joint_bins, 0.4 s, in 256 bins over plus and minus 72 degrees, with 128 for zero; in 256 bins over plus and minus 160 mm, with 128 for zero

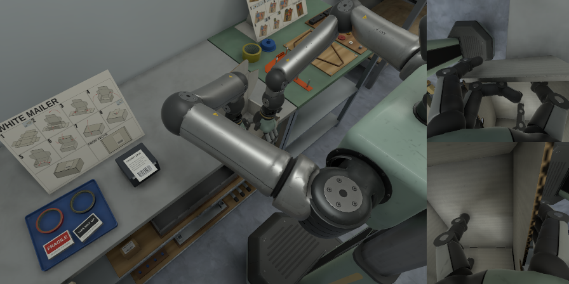R joints 91 17 -119 105 -57 -10 -11, 448 -41 13, 7 8 -99, -99 -11 -8, 104, tips 0 -63 145, 23 58 147, 0 59 146, -23 58 147. L joints 95 18 -117 98 -69 10 -15, 448 95 55, -17 5 -98, 98 -7 -17, 27, tips 0 67 140, 23 -35 147, 0 22 96, -23 -54 148. Torso joints 774. Base. Camera 59 515 961, 43 -35 -83, -65 -76 -2

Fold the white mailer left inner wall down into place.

128 128 128 127 128 128 128 179 128 130 127 128 128 128 128 128 128 128 128 128 127 128 127 127 129 128 126 23 128 121 133 128 128 128 128 129 130 128 120 125 128 128 128 128
